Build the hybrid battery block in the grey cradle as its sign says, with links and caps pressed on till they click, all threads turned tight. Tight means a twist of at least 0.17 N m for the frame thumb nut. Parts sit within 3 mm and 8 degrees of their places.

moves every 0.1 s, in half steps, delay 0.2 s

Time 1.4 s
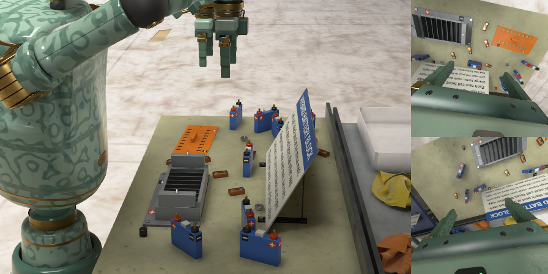C523 R513615619500600500517500599110e470564561 L499636718501600500516500599110e446604761

hold
R500506500 L500506500
R500522500e504516499 L500520500e502514501
R501540498e508534496 L500538500e502530501
R503550499e513544492 L502550501e501540503
R502548501e513542492 L500550500e497534503
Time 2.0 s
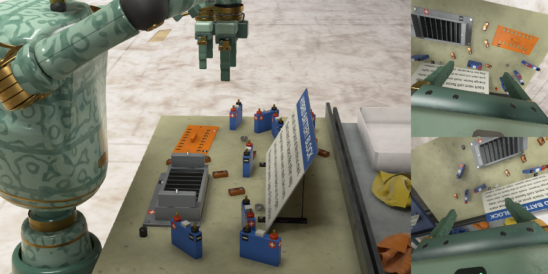C523 R513620618500600500517500599110e471568560 L499640718500600500516499599110e446607761

R498540499e511540491 L496542499500500500500e497528503
R494528498e509530492 L496528501e497522503
R496510501
R496500501
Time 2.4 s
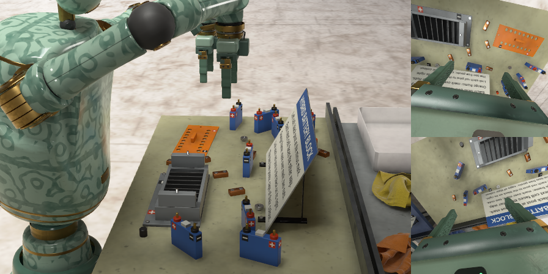C523 R514629618500600500517500599110e473576558 L499649718500600501516499599110e445614762

R496496501
L496500499
hold
R501502496
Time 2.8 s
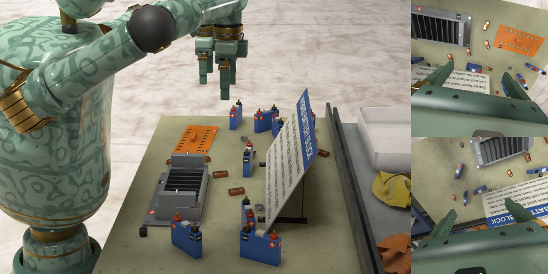C523 R513629619500600500517500599110e473576558 L499649718501600500516499599110e445614762

R494506479500506500500
R489514456500510500500
R486530428500518500500
R480546405500524500500
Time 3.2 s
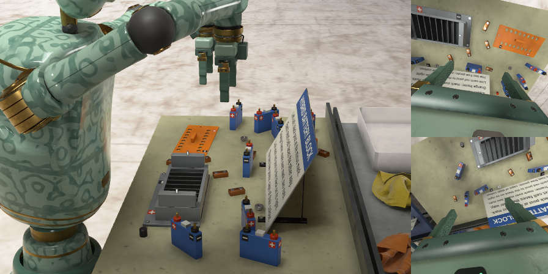C523 R512630614500600500520500598110e473577553 L499650718500600500516500599110e445614762

R476556391500528500500
R476560387500528500500
R476560385499528502500
R476560385499528502500
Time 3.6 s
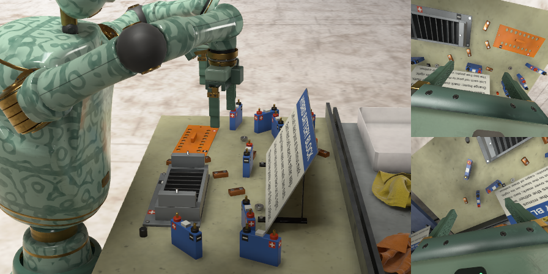C523 R508641593501600500538500592110e468582532 L499650718500600500516500599110e445614762

R476560385499528502500
R476560387500530500500
R476560387500530500500
R476560387499528502500
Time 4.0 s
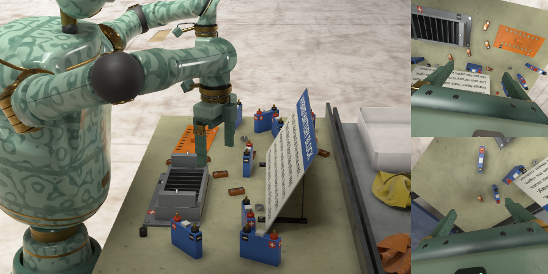C523 R503654569500600500557499582110e458590513 L499650718500600500516500599110e445614762

R476560387497528501500
R478560388498528499500
R480556395500526500500
R481550403500524500500
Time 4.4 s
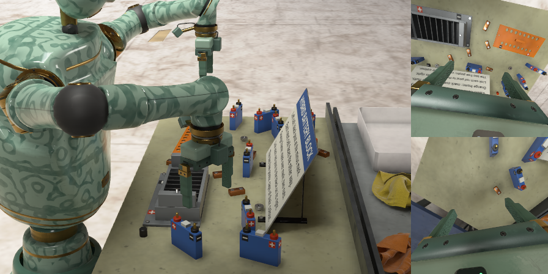C523 R498667545500600500572500569110e443599499 L499650718500600500516500599110e445614762

R484538425498518499500
R489524450498512499500
R495512475
R499504491499504502500
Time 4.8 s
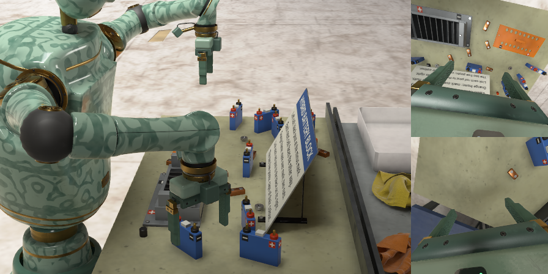C523 R495676529500600501581500558110e433605494 L499650718500600500516499599110e445614762

hold
R499498502
R499498502
hold
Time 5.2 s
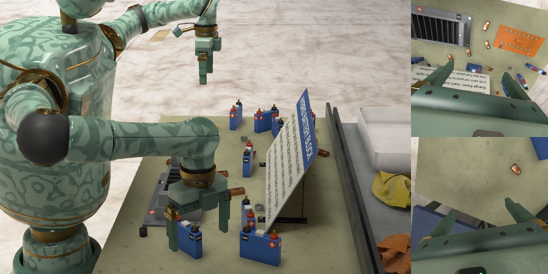C523 R495677528499600500582500557110e433606493 L499650718500600501516499599110e445614762

R499498502
hold
hold
R500498500
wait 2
B499501499
B498506497
B496512493
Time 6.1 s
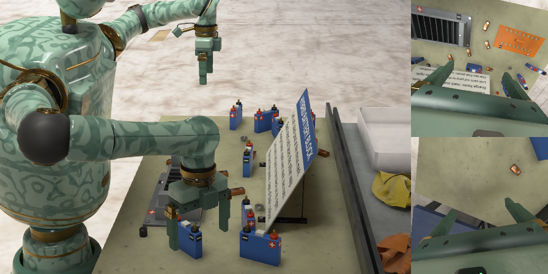C523 R495676528499600500582500557110e433605494 L499650718500600501516499599110e445614762

B494519489
B491525486
B489531483
B488535479
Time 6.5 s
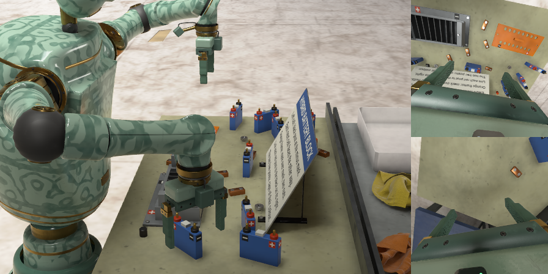C523 R491676531499600500583500555110e428605500 L500650722500600501518499598110e447614768

B487540476
B485544475
B484547473
B483549472
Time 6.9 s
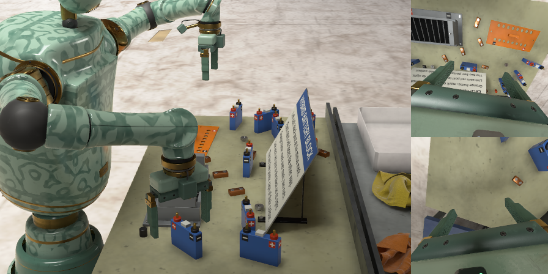C523 R483677542499600501587500550110e417605515 L503650731500600501524499597110e454614781

B483551471
B483552470
B483551470
B483550471
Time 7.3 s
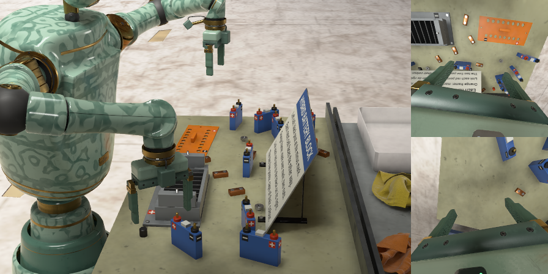C523 R472676557499600500591500542110e404605536 L508650743500600501532499595110e463614798

B484548473
B485545474
R500500500 B486542476
B487538478
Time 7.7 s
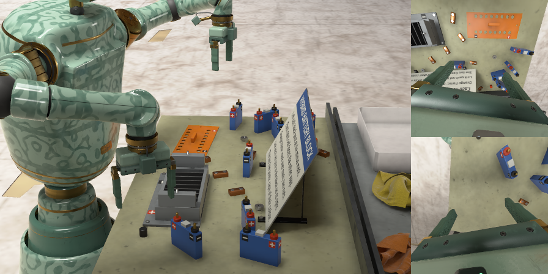C523 R462676572499600500594500535110e393605556 L514650755501600500540499592110e473614813

B489532482
B491526485
B493520488
B495514491
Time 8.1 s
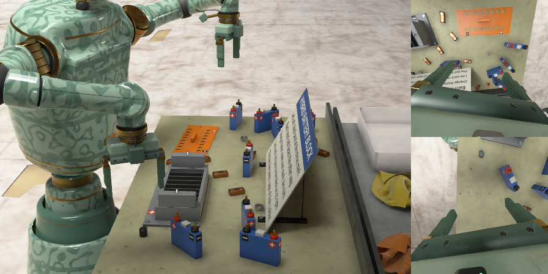C523 R456676584499600500596500529110e387605571 L519650764500600500545500589110e481614822

B497508495
hold
hold
hold
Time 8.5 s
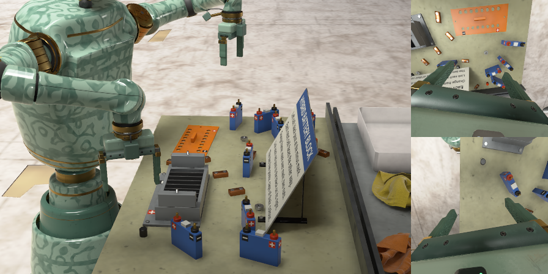C523 R454676588499600500596500527110e385605576 L520650766500600500547500588110e484614825

hold
hold
E494492
E478470
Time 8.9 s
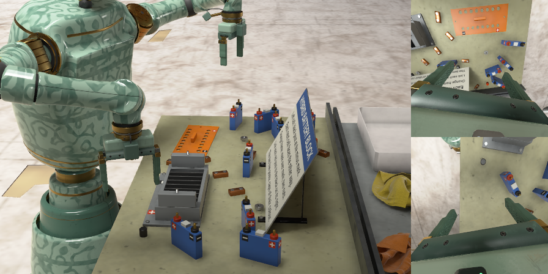C523 R454676588499600500596500527110e385605575 L520650766501600500547499588110e483614825

E459443
E448427
E453433
hold
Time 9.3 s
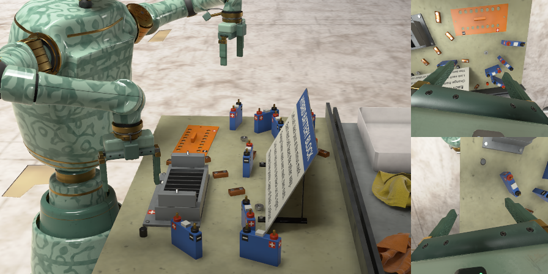C523 R454676588499600501596500527110e385605575 L520650766501600500547499588110e483614825

hold
hold
hold
hold
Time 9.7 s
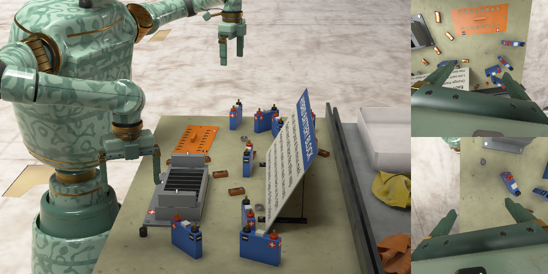C523 R454676588499600501596500527110e385605575 L520650766501600500547499588110e483614825

hold
hold
L502510483500498500460
L507524463500494500460
L511550439500490500460
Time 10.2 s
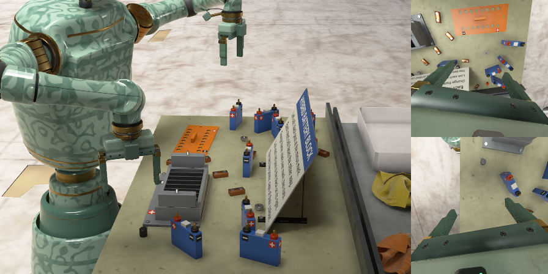C523 R454676588499600500596500527110e385605575 L520650765501600500547499588110e485615824

L515570422500486500500
L516582409500486500500
L517586405498486499460
L519588404498484499460
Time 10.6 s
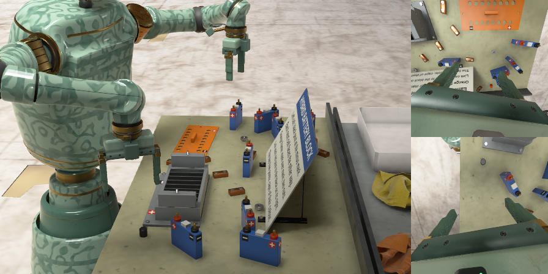C523 R454676588499600500596500527110e385605575 L524664750500600501539499592070e497630813

L519588404500484498477e531584411
L519586404500484498500e522584408
L517588405498486499500e511580406
L516584411498486499500e502572411
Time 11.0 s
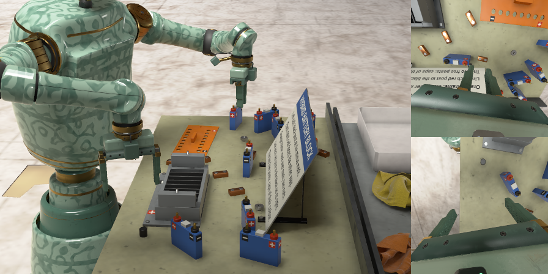C523 R454676588499600500596500527110e385605575 L528682730500600501528499596026e504647794

L514576420500486498500e495562417
L511558437499490498500e491546434
L507538457498494499500e490532455
L505518480498496499500
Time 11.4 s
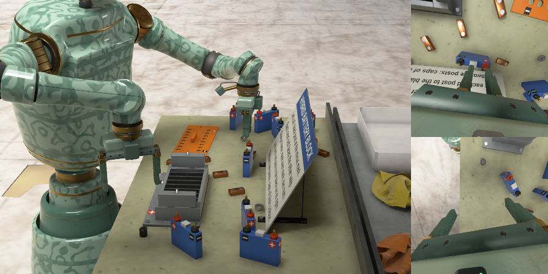C523 R454676588499600500596500527110e385605575 L531698713500600501519499598026e504660777

hold
hold
hold
hold
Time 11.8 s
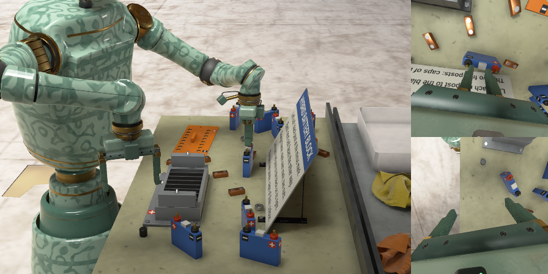C523 R454676588499600500596500527110e385605575 L532701711500600500518500598026e503662774

L500512506
L499524513
L497528511
L497526505
L500518500
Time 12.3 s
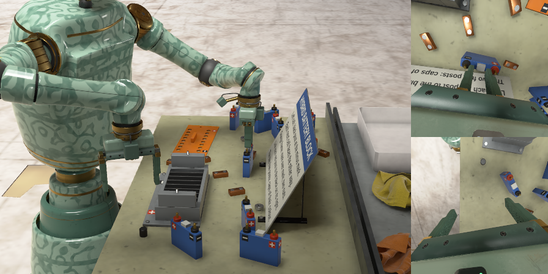C523 R454676588499600501596500527110e385605575 L532704712500600500518500598026e501664776

L500510500
hold
hold
L498502501500500500474
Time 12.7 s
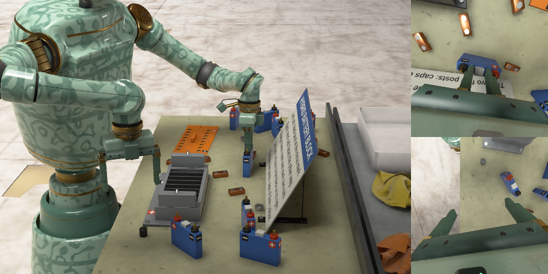C523 R454676588499600501596500527110e385605575 L532707712500600500518500598026e500665776

hold
hold
hold
hold
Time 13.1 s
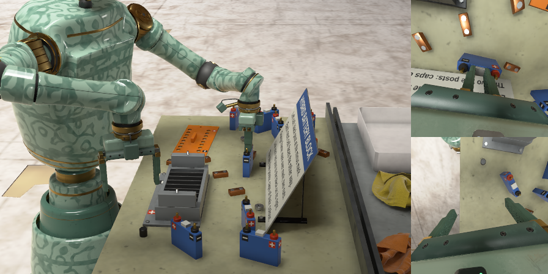C523 R454676588499600501596500527110e385605575 L532707712500600500518500598019e500665776

hold
L498478500
L496450499500504500500
L483416490500516500500
L464398482500532500500e538446494
L450404474500546500500e536448489
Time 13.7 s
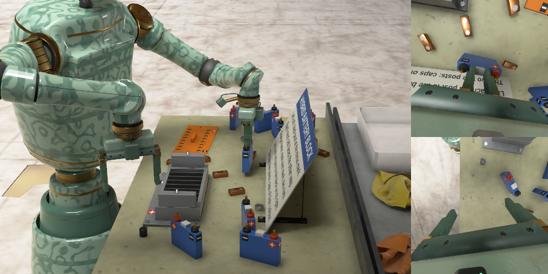C523 R454676588499600500596501527110e385605575 L530698712500600500522500598019e504660776

L438422468500556500500e535444485
L433442466500560500500e530450480
L431454466498560501500e525456475
L431466466498560501500
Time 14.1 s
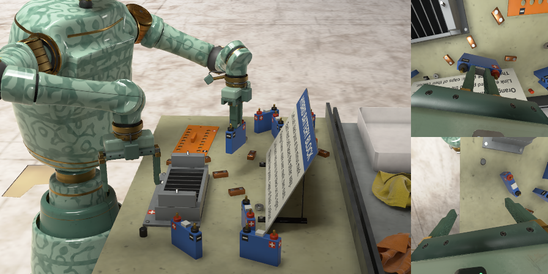C523 R454676588499600501596500527110e385605575 L519682705501600500556499583019e511649773

L431474466500560500500e515478463
L431484466500560500500e512484458
L431490464500560500500
L433496466498560500500e502498452
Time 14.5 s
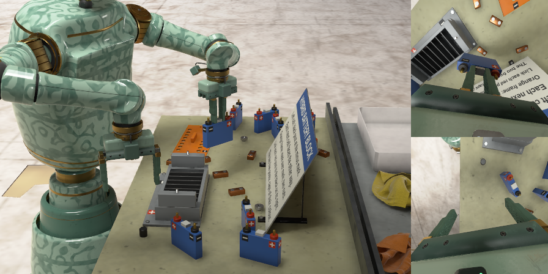C523 R454676588499600500596501527110e385606575 L505678698500600500585500552019e514645766

L434500468498558500500e500498452
L436502469498554500500e496506452
L443504471500550500500
L455506479500538500500
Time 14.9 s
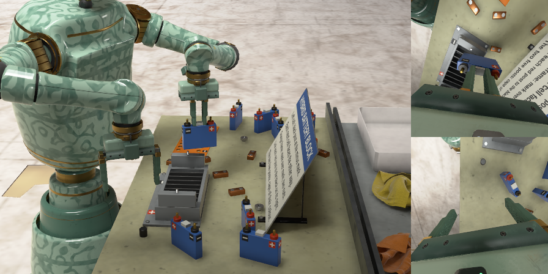C523 R454676588499600500596500527110e385605575 L491678691500600499599500512019e514645756

L470504487500526500500e498496478
L484500494e504490491
Le503494497
L500498500500500500500
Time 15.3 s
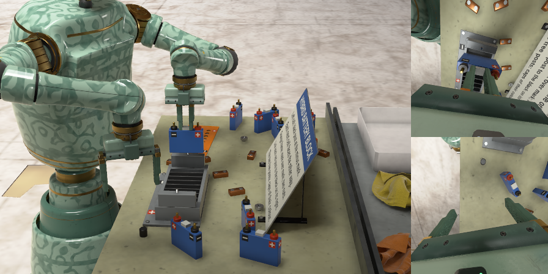C523 R454676588499600500596500527110e385605575 L484679687500600500600500491019e513645750

hold
L500500502
L501518504500500502500
L503540503
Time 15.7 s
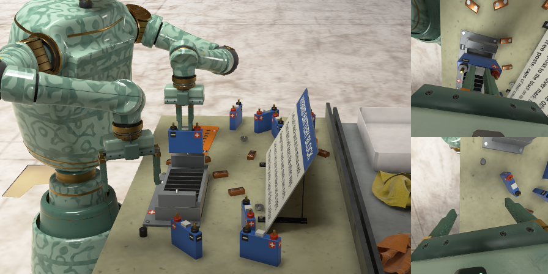C523 R454676588499600501596500527110e385605575 L484680687500600500600500491019e513646750

L502556501
L500558500
L498548501
L498536500e476540510
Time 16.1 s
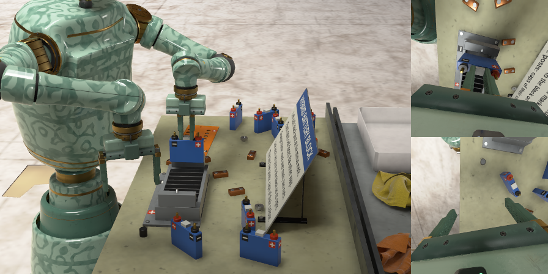C523 R454676588499600501596500527110e385606575 L485691687499600500600501491019e509655752

L498534501e475538508
L498538501
L500538500
L500534500
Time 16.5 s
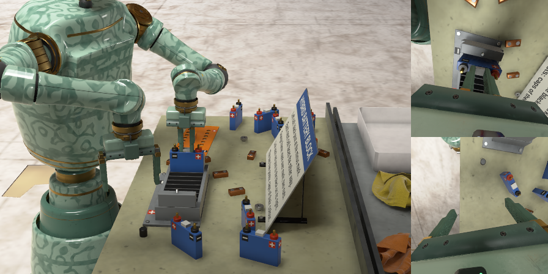C523 R454676588499600501596500527110e385605575 L485699688499600500600501491019e504663754

L500524500
L500516500
L500508500
hold
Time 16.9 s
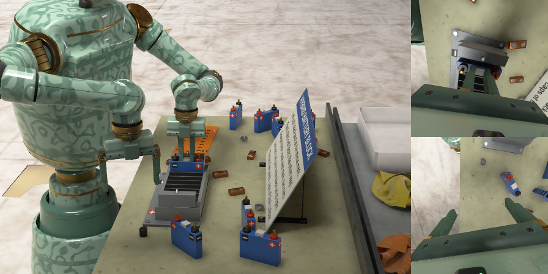C523 R454676588499600501596500527110e385605575 L485705688499600500600501491019e500667755

hold
L500498500
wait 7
L500498500500500500510
L500500500500500500506
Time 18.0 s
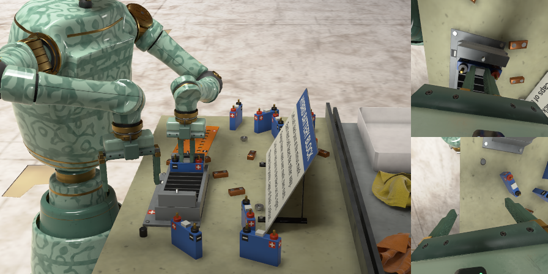C523 R454676588499600501596500527110e385605575 L485705688499600500600501491019e500667755

hold
L501486504
L503462510498498501500
L512452540500490500500
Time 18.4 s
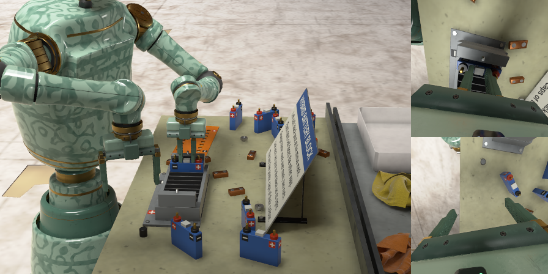C523 R454676588499600501596500527110e385605575 L485705687499600500600501491025e501667755

L527458582501476502500e527458580
L539468612501466502500e514464618
L543476627501460502500e499462639
L544484629502460500500e482458645
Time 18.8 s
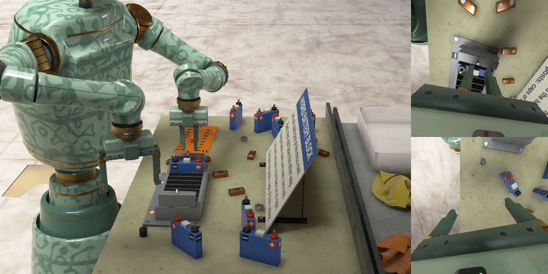C523 R454676588499600501596500527110e385605575 L489696699499600499600501502025e506658770

L544486629502458500500e465450645
L544490631502458501500e450440643
L545496633502460501500
L544500631502460501500
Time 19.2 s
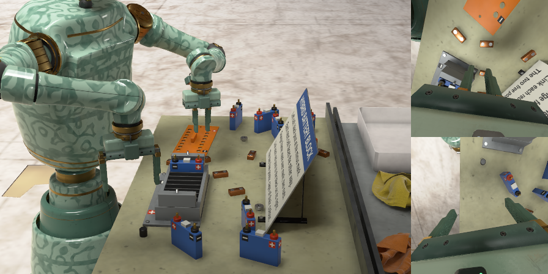C523 R454676588499600501596500527110e385605575 L498693725499600499595501531025e499648800

L544502629502460500500
L546504629502460500500
L546506629502460500500
L546508629500458500500
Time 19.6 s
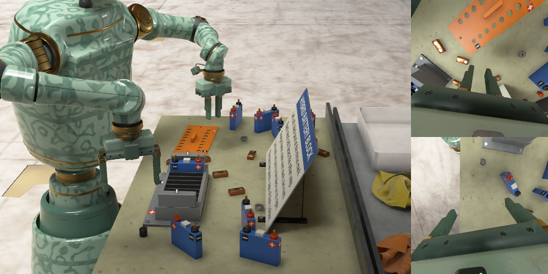C523 R454676588499600501596500527110e385605575 L507693753499600500582501557025e486624823

L544512629500460500500e453398518
L544516629500460500500
L543518627500460500500
L542520623502460499500
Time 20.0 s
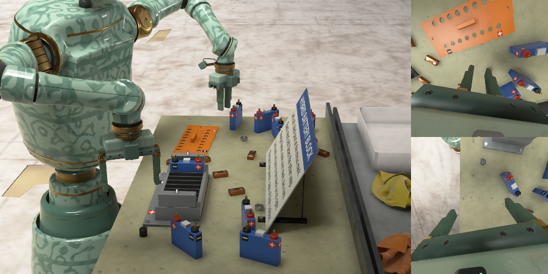C523 R454676588499600501596500527110e385606575 L516695780499600499562501578025e476602828

L540520614502464499500
L530518593502470499500
L522514569502478499500
L512508540502488499500
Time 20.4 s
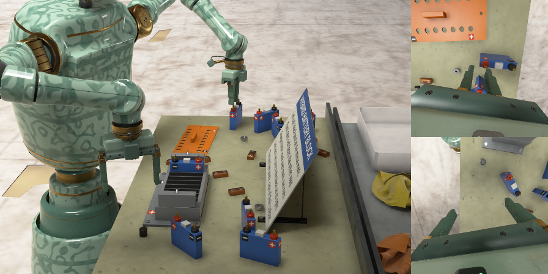C523 R454676588499600501596500527110e385605575 L525699805499600499539501592025e474599828

hold
L500500502
hold
hold
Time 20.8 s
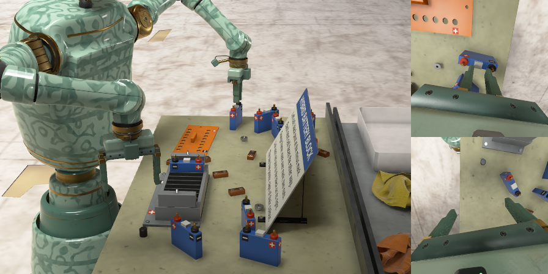C523 R454676588499600501596500527110e385605575 L527700812499600500531500595025e474600828

L497506497
L492518494
L491526496
L493526498
L498518500
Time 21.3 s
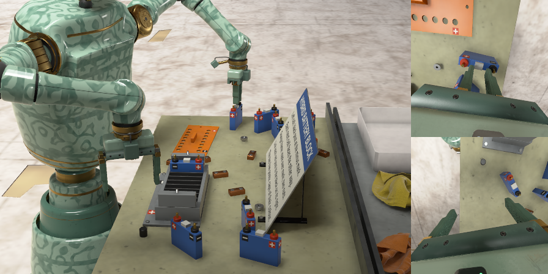C523 R454676588499600501596500527110e385605575 L527703811499600500531500595025e475601828

L500512500
hold
hold
hold
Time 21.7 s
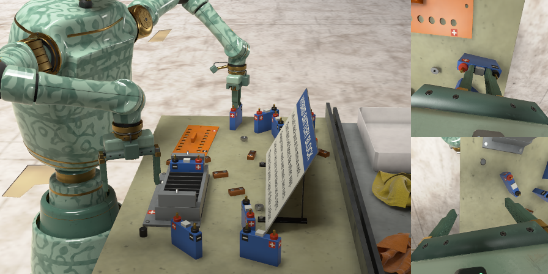C523 R454676588499600501596500527110e385605575 L526706811500600500531500595025e476603828

L500502500500500500475
hold
L498502500
hold
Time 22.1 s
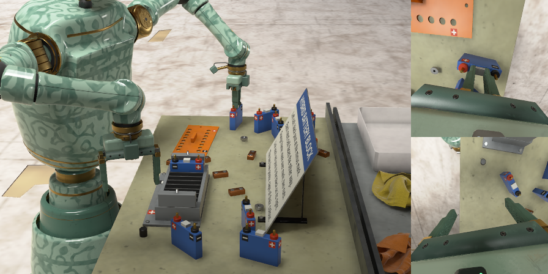C523 R454676588499600501596500527110e385605575 L526706811500600500531500595019e476603828

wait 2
L498480492500502500500
L496458478500506500500
L495450439499516498500
L489454400500528498500
L485462376498534500500e512522499
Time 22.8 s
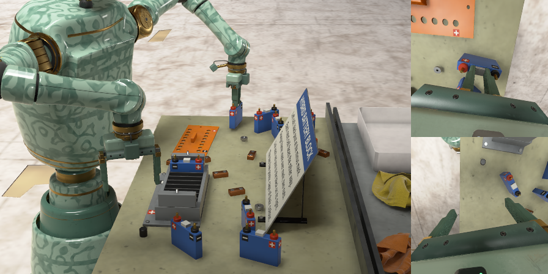C523 R454676588499600500596501527110e385605575 L526701808500600501534500594020e475600828

L483468372498536501500
L481470371498536501500
L475472370498536501500
L470470369498536499500
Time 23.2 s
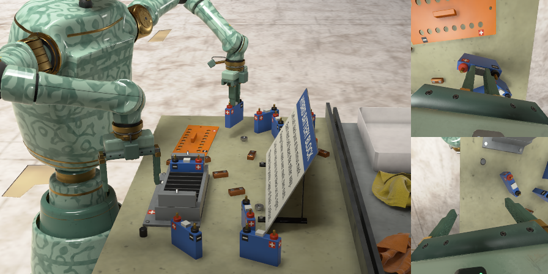C523 R454676588499600500596500527110e385605575 L523695783500600501556499583020e479607827

L469470372498536499500
L467470374498536501500
L463472373498538500500
L459470374500538498500
